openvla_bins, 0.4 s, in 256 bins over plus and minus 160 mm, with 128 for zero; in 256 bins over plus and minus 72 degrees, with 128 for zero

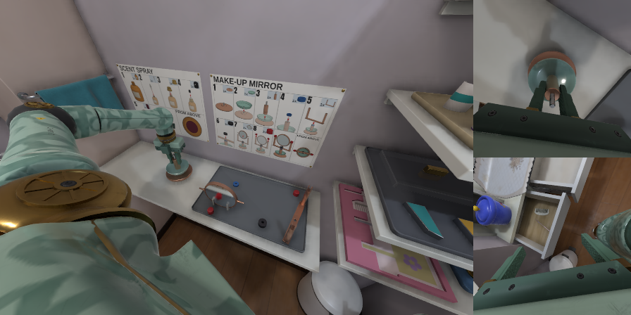R 348 448 251, 37 89 25, -93 37 8, 110. L -278 16 719, 0 75 66, 99 10 -12, 25. Base. Head 42 41. Camera 1457, 0 -76 -65

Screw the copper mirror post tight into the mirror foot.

128 128 128 128 128 128 255 129 128 128 128 186 179 45 128 128 128 128 128
